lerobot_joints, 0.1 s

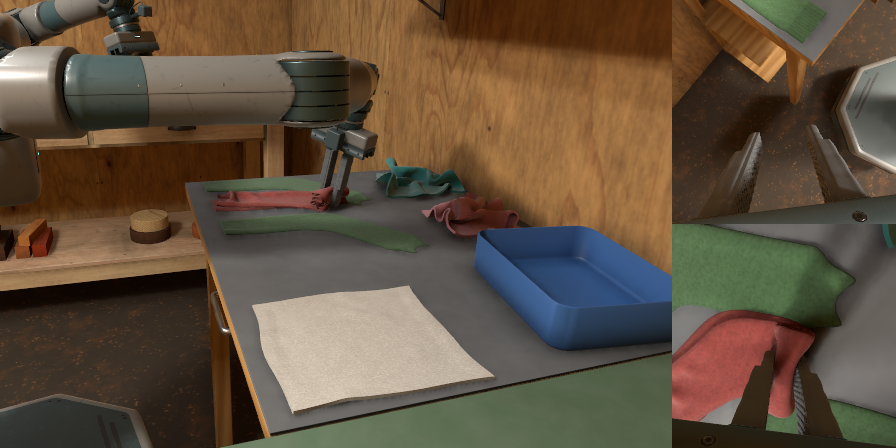R joints 93 30 -96 82 -75 80 25, 668 -125 821, -10 20 -97, 43 -88 -22, 21. L joints 111 81 -87 134 109 -85 1, 421 335 970, 19 -29 -94, -82 -57 0, 48. Torso joints 567. Base. Camera 76 -1135 1203, 48 80 -35, 86 -51 3
{"right_j1.pos": 92.7, "right_j2.pos": 29.7, "right_j3.pos": -95.7, "right_j4.pos": 82.1, "right_j5.pos": -75.4, "right_j6.pos": 80.3, "right_j7.pos": 24.7, "right_grip.pos": 16, "left_j1.pos": 111.1, "left_j2.pos": 81.2, "left_j3.pos": -86.6, "left_j4.pos": 134.4, "left_j5.pos": 109.5, "left_j6.pos": -84.5, "left_j7.pos": 0.7, "left_grip.pos": 38, "t1.pos": 566.6, "forward.pos": 0.0, "left.pos": 0.0, "turn_left.pos": 0.0}

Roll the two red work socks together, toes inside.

{"right_j1.pos": 93.6, "right_j2.pos": 29.1, "right_j3.pos": -96.6, "right_j4.pos": 83.1, "right_j5.pos": -76.9, "right_j6.pos": 80.6, "right_j7.pos": 26.7, "right_grip.pos": 15, "left_j1.pos": 111.1, "left_j2.pos": 81.2, "left_j3.pos": -86.6, "left_j4.pos": 134.4, "left_j5.pos": 109.5, "left_j6.pos": -84.5, "left_j7.pos": 0.7, "left_grip.pos": 38, "t1.pos": 566.6, "forward.pos": 0.1, "left.pos": 0.1, "turn_left.pos": 0.0}
